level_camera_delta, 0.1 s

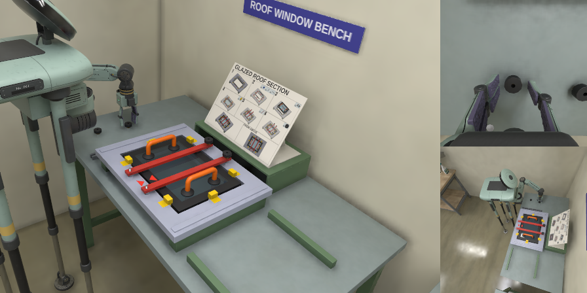R -368 916 1629, 0 100 0, -77 0 -63, 55. Base. Camera 953, 5 53 85, 100 -8 0

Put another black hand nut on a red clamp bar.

R500512500501500499500
